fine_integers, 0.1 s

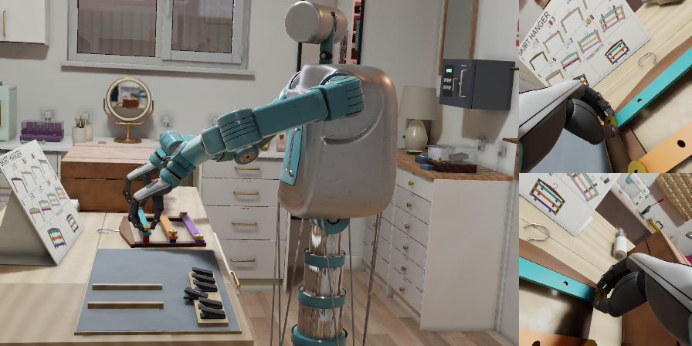R 565 -245 61, 0 0 -100, 97 -23 0, 17, tips 14 30 124, 24 62 125, 6 62 125. L 539 71 61, 0 1 -100, -100 -6 0, 16, tips 16 -30 124, 24 -60 125, 6 -61 125. Base. Camera 559 2048 530, -16 -97 -15, -99 16 5
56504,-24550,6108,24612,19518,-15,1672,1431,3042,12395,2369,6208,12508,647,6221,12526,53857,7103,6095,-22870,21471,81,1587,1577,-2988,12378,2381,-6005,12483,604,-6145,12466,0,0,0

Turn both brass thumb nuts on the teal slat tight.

56562,-24488,6109,28270,13721,-7,191,1654,4694,11894,2263,5418,12309,620,5396,12210,53895,7197,6048,-17657,25901,49,127,1637,-4667,11831,2249,-5188,12246,540,-5409,12117,2,-7,-3
